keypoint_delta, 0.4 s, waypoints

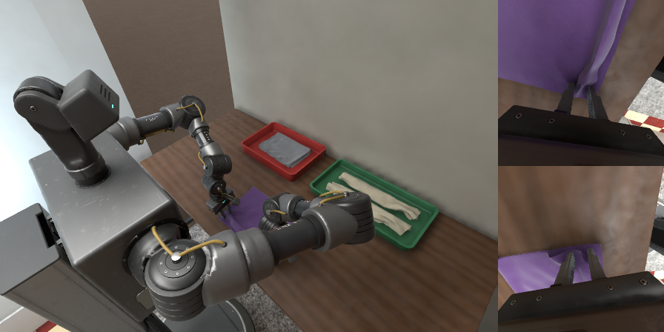R 26 915 478, 6 100 5, -69 8 -72, 25. L -184 914 684, 6 100 6, -69 8 -72, 25. Base. Camera 1755, -6 68 73, 100 9 0

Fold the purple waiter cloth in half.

R500491498503500505497501499 L499492499497501497503501503 B500500500
